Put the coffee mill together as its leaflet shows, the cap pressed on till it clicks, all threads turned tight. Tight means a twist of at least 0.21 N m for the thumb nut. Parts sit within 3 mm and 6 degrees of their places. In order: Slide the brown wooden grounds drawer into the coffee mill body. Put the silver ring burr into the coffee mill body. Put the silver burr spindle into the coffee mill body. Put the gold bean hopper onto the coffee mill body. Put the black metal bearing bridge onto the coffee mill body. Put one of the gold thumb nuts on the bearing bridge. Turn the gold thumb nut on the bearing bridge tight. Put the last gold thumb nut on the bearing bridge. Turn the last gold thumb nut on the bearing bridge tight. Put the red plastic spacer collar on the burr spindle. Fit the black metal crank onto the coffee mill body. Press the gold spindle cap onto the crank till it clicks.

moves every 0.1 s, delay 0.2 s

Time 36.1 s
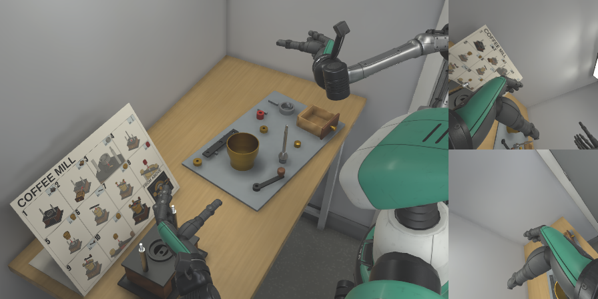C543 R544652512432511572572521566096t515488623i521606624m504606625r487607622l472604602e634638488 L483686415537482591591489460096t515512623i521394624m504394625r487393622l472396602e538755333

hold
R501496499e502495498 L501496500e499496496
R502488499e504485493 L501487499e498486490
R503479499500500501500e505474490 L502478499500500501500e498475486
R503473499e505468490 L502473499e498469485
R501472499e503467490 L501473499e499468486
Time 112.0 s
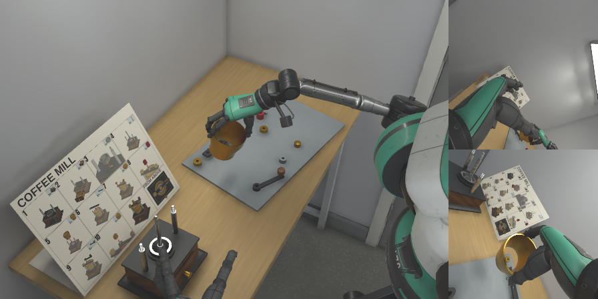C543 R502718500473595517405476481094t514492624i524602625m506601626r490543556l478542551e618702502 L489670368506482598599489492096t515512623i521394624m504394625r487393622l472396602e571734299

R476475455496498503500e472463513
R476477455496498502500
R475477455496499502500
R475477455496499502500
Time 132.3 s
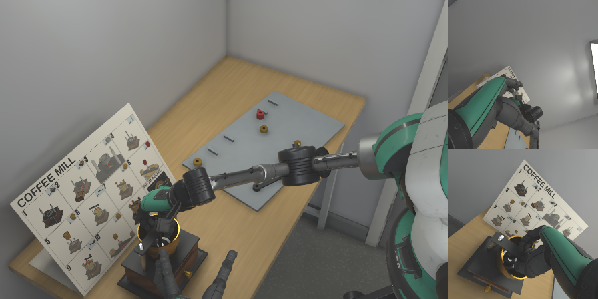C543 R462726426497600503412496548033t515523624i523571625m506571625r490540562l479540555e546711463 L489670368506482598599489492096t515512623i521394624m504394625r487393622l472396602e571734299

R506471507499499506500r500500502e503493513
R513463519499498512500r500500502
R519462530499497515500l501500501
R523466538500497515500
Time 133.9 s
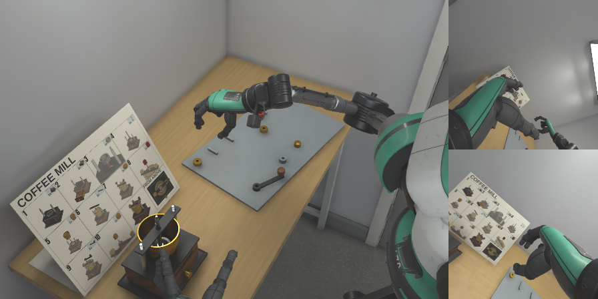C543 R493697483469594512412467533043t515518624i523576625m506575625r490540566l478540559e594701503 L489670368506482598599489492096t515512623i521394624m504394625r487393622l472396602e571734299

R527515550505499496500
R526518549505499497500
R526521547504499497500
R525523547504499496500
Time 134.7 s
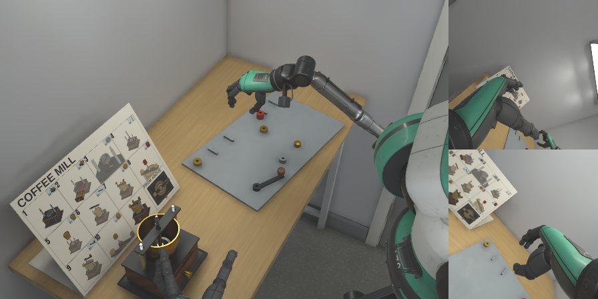C543 R514712523476595523407471524043t515518624i523576625m506575625r490540566l478540559e615720492 L489670368506482598599489492096t515512623i521394624m504394625r487393622l472396602e571734299

R522533540500498495500
R520535539498498494500
R519538537496498493500
R518540536493498492500
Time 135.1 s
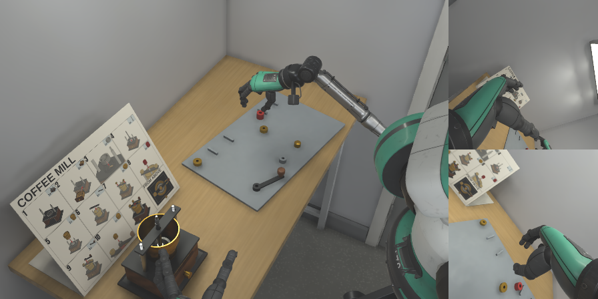C543 R523726541482596522405478521043t515518624i523576625m506575625r490540566l478540559e620721489 L489670368506482598599489492096t515512623i521394624m504394625r487393622l472396602e571734299

R515540533490498491500
R512538527488498491500
R509534519489498492500
R505527510492499495500
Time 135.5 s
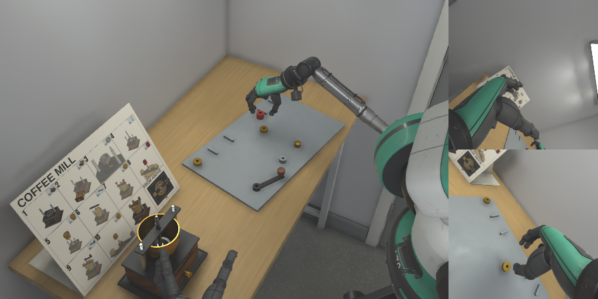C543 R530742555494599510402492519043t515518624i523576625m506575625r490540566l478540559e618718492 L489670368506482598599489492096t515512623i521394624m504394625r487393622l472396602e571734299

R502518504496500497500
R501508501
R500502500500500500500
hold
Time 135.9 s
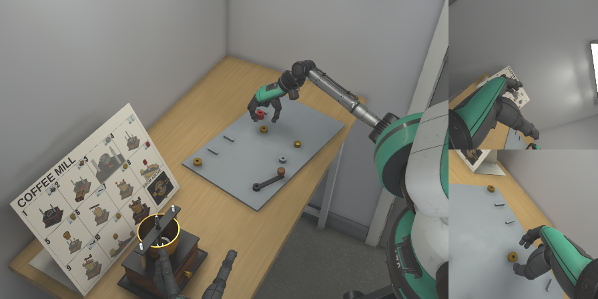C543 R533753559501600500402501518043t515518624i523576625m506575625r490540566l478540559e613715496 L489670368506482598599489492096t515512623i521394624m504394625r487393622l472396602e571734299

hold
R500506500
R500513500
R500519500500500501500e501503498
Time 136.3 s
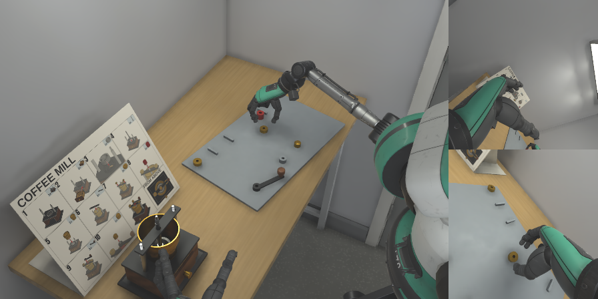C543 R533753559500600500402500518043t515518624i523576625m506575625r490540566l478540559e612715496 L489670368506482598599489492096t515512623i521394624m504394625r487393622l472396602e571734299

R500520500
R500517500
R499512499
R500507499
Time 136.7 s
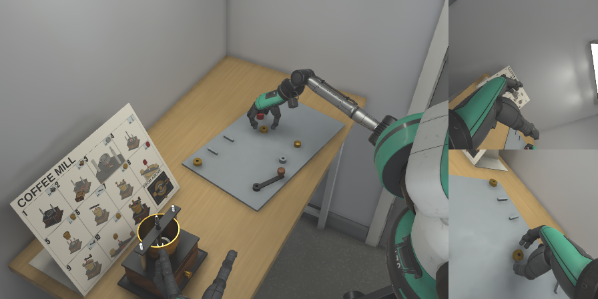C543 R533761559500600500402500518043t515518624i523576625m506575625r490540566l478540559e613716495 L489670368506482598599489492096t515512623i521394624m504394625r487393622l472396602e571734299

hold
hold
Rt500503500i500497500m500498500
Rt500509500i500492500m500492500
Rt500512500i500488500m500488500
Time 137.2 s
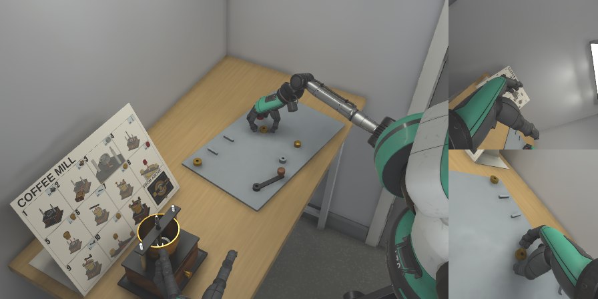C543 R532763558500600500402500518043t515518624i523576625m506575625r490540566l478540559e612717495 L489670368506482598599489492096t515512623i521394624m504394625r487393622l472396602e571734299

Rt500511500i500488500m500488500
Rt500503500i500498500m500499500
Rt501507498i500498499m500499499r500500498l501500499
Rt501512496i499497498m500497497r500500497l501500497
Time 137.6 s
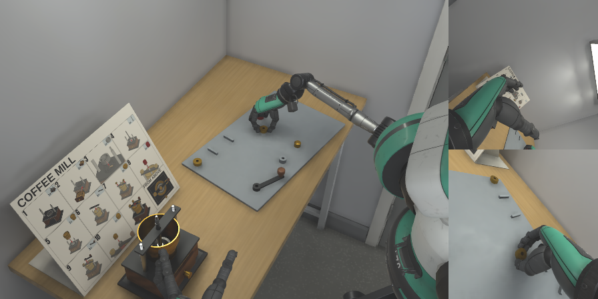C543 R532763558500600500402500518023t515527625i524565626m506565626r490540566l478540559e612717495 L489670368506482598599489492096t515512623i521394624m504394625r487393622l472396602e571734299

Ri499495498m500495497
R500499500t501511497i499493498m500493498r500500497
R500496500r500500497l500500498
R500493500l500500498
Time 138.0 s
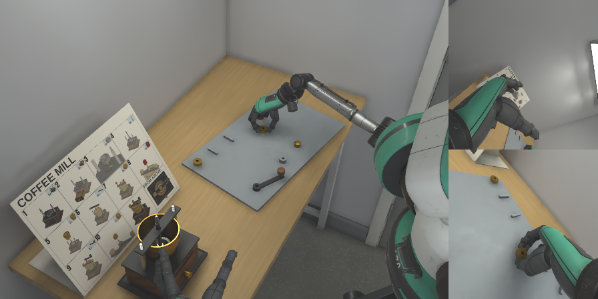C543 R532763558500600500402500518022t515529624i523566625m506566624r490540563l479540557e612717495 L489670368506482598599489492096t515512623i521394624m504394625r487393622l472396602e571734299

R500489500r500500497l500501498
R500486500
R500484500r500501497l500501498
R500484500
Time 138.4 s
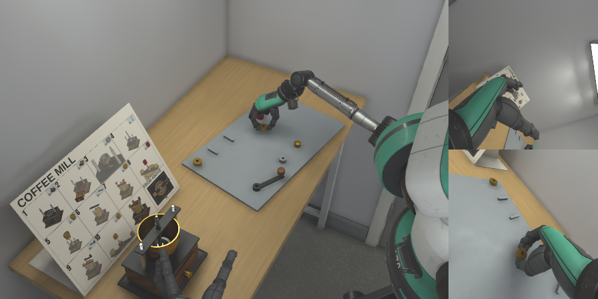C543 R532760558500600500402500518021t515529624i524565625m506565625r490540560l479540554e612716495 L489670368506482598599489492096t515512623i521394624m504394625r487393622l472396602e571734299

R500489500
Rr500501498l500501498
hold
hold
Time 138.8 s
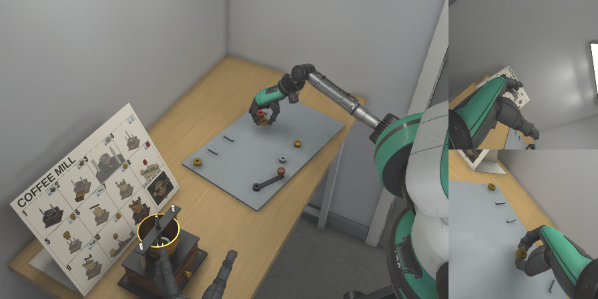C543 R532755558500600500402500518021t515529624i524565625m506565625r490541558l478541553e613715496 L489670368506482598599489492096t515512623i521394624m504394625r487393622l472396602e571734299

R499492498503498502500r499501499
R496484495506496503500
R491478489510493505500
R485476483512490507500
R479476477512488507500
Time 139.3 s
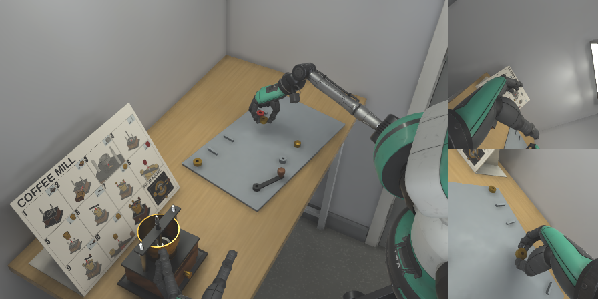C543 R532752558497600504401497515021t515529624i524565625m506565625r490542556l478542551e614715495 L489670368506482598599489492096t515512623i521394624m504394625r487393622l472396602e571734299

R475477473511487506500
R472477468509485505500
R470477465508484504500
R469477462506484503500
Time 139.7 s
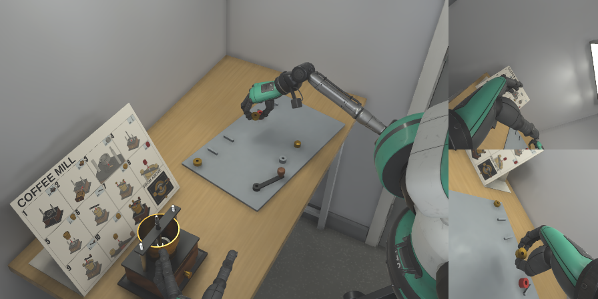C543 R523743550486597520401486498021t515529624i524565625m506565625r490542556l478542551e617718493 L489670368506482598599489492096t515512623i521394624m504394625r487393622l472396602e571734299

R469479461504484501500
R470480460502483500500
R471480459502483500500
R472480458501484500500
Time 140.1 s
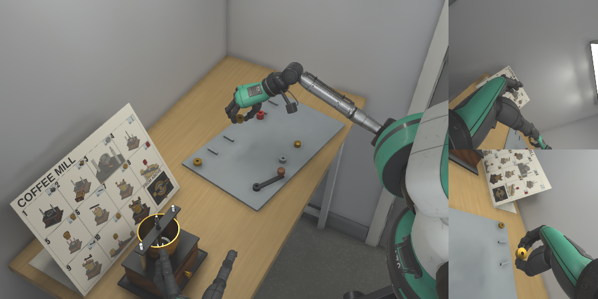C543 R510733534477594524405484474021t515529624i524565625m506565625r490542556l478542551e613717494 L489670368506482598599489492096t515512623i521394624m504394625r487393622l472396602e571734299

R473482458501484500500
R474483457501484499500
R475483456501484499500e480479512
R475483455501484500500
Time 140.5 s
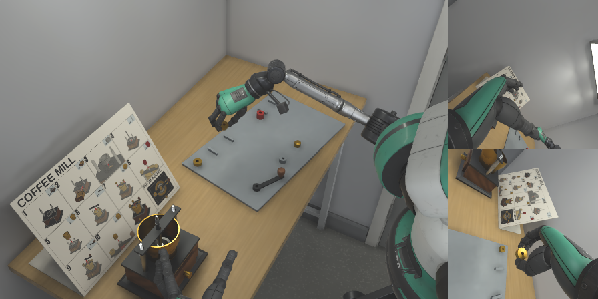C543 R498726517473594521413486452021t515529624i524565625m506565625r490542556l478542551e606711499 L489670368506482598599489492096t515512623i521394624m504394625r487393622l472396602e571734299

R476483454501483500500
R477484454500483499500
R479485454500484499500
R480486453500484499500
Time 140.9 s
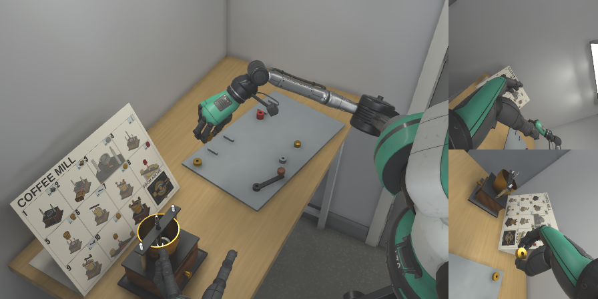C543 R488719498470594517427489433021t515529624i524565625m506565625r490542556l478542551e597702503 L489670368505482598599489492096t515512623i521394624m504394625r487393622l472396602e571734299

R480487451500484499500
R480488450500484498500
R482489450500483497500
R484490450499483495500
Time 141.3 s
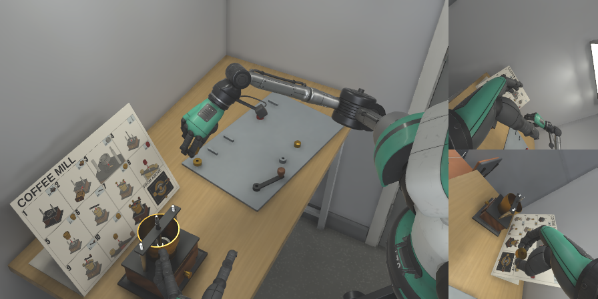C543 R480713478469595511444491417021t515529624i524565625m506565625r490542556l478542551e583698502 L489670368506482598599489492096t515512623i521394624m504394625r487393622l472396602e571734299

R485492450499484492500
R486496452499485490500
R488500456499487488500
R491506464499489488500
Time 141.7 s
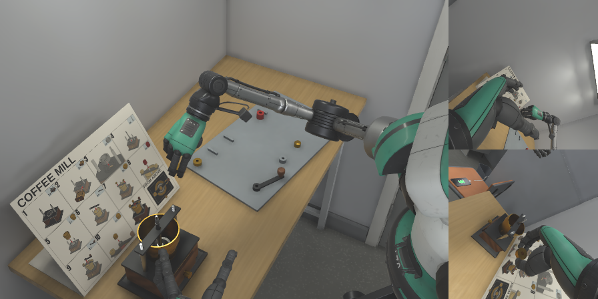C543 R473710457475597504465494407021t515529624i524565625m506565625r490542556l478542551e564700492 L489670368506482598599489492096t515512623i521394624m504394625r487393622l472396602e571734299

R494511473499490488500
R497515485500493492500
R499515494500497496500
R501510499
